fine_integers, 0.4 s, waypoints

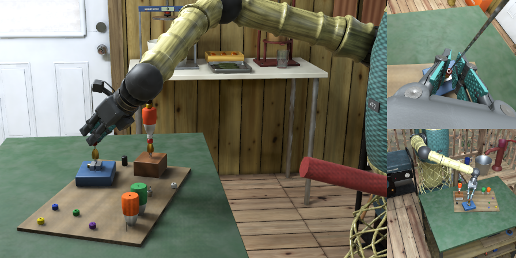R 954 -3 135, 57 -48 -67, -64 -77 0, 14. Camera 857 1235 531, -12 -95 -30, -99 13 0
95382,-261,13517,24803,-8960,11074,1352

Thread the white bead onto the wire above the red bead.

95307,-269,12485,24827,-8968,11078,3471
